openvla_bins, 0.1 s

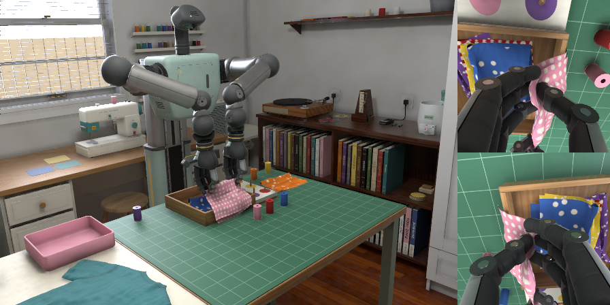R -71 127 1458, 7 95 30, -67 -18 72, 0, tips 0 -9 145, 23 -2 145, 0 7 148, -23 -1 145. L 26 99 1542, 0 97 23, 68 17 -72, 0, tips 0 10 145, 23 -1 145, 0 -7 148, -23 3 145. Base. Camera 624, -4 -96 -27

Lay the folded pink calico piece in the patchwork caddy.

124 130 133 128 128 128 0 128 128 128 128 128 128 128 128 128 128 128 128 125 129 132 128 128 128 0 128 128 128 128 128 128 128 128 128 128 128 128 128 128 128
